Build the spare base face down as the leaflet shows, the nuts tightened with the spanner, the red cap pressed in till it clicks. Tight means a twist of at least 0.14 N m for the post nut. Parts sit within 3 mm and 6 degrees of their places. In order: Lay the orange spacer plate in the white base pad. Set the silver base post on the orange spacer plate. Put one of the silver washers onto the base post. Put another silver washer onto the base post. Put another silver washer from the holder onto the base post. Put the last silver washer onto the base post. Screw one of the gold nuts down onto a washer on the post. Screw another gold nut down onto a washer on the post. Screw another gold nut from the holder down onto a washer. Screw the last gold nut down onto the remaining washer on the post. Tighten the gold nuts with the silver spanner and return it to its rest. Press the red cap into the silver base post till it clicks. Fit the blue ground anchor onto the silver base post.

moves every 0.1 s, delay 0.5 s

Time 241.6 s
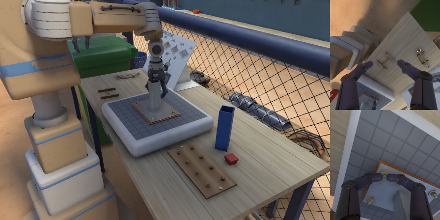C529 R489629510500600500575500434007t500487630i500511630e484534463 L391587569500600500530500595057t500537646i500464646e345507591

R500498499500460500500t500497500i500504500
R499498498500450500500
R499498498501450500500t500506500i500495500
R499499498501450501500i500495500
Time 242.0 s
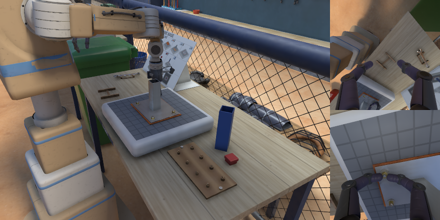C529 R489629510500600500530500405007t500487630i500511630e484538462 L391587569500600500530500595057t500537646i500464646e345507591

R500499498500453500500
R500499497500471500500t500500499i500499499
R500499497500494500500t500502498i500496497
R500499497500520500500t500503497i500494496
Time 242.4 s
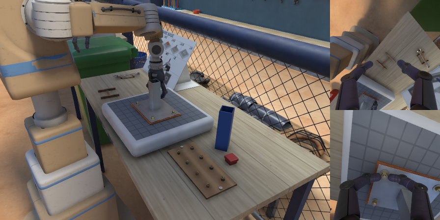C529 R490629510500600500584500445012t500485630i500514630e484534463 L391587569500600500530500595057t500537646i500464646e345507591

R500499498500540500500t500505498i500494497
R500499498500549500500t500505497i500493496
R500499498500552500500t500506497i500492496
R500499498500552500500
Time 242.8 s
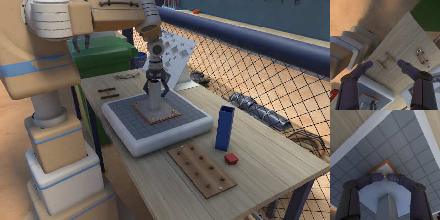C529 R489629510500600500599500486007t500487631i500511631e483531463 L391587569500600500530500595057t500537646i500464646e345507591

R500499498500547500500t500504498i500494497
R500499498500528500500t500501499i500498499
R500499498500506499500t500499500i500501500
R500499498500479499500t500496500i500503500
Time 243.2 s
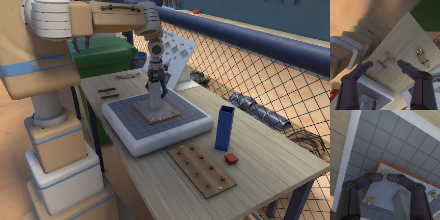C529 R489629510500600500574500433007t500487630i500511630e484534463 L391587569500600500530500595057t500537646i500464646e345507591

R499499499500459500500i500504500
R499498499500450501500t500498500
R499498498500450500500t500507499i500495500
R499499497500450500500t500507499i500495500
